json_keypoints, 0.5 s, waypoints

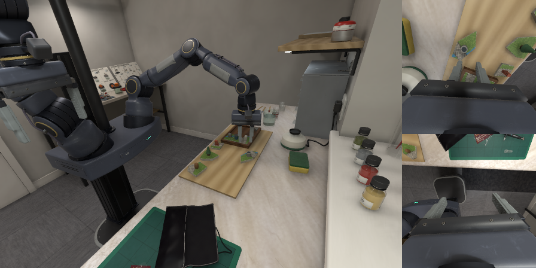R 313 -326 1117, 0 0 -100, 0 -100 0, 110. L 625 152 866, 0 -1 -100, -98 -19 0, 32. Base. Camera 762 -512 1253, -41 79 -47, 90 42 -9
{"right": {"points": [313.5, -325.6, 1237.4, 313.4, -260.7, 1117.4, 313.4, -390.7, 1117.5]}, "left": {"points": [625.4, 152.7, 985.9, 599.3, 147.2, 866.0, 650.6, 156.8, 865.7]}, "base": [0.0, 0.0, 0.000]}

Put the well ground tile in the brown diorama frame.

{"right": {"points": [313.4, -325.8, 1237.3, 313.3, -260.8, 1117.3, 313.3, -390.8, 1117.3]}, "left": {"points": [644.5, 129.7, 985.8, 619.8, 123.1, 865.7, 670.4, 135.9, 866.0]}, "base": [-0.1, 0.0, 0.000]}
